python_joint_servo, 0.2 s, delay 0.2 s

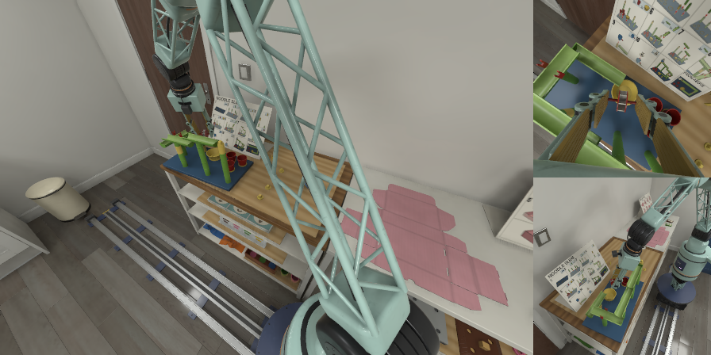R joints -17 37 86 -18 44 49, 939 202 216, 30 -13 -95, -36 -93 1, 58. Torso joints 31. Base. Head -20 43. Camera 58 182 666, 69 -25 -68, -34 -94 0
arm.servo_j([-0.294, 0.641, 1.503, -0.307, 0.762, 0.858])
arm.gripper.move(0.058)
torso.move(0.031)
base.move(0.000, 0.000, 0.000)
head.move(-0.348, 0.752)

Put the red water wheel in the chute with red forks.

arm.servo_j([-0.374, 0.792, 1.157, -0.337, 1.024, 1.140])
arm.gripper.move(0.055)
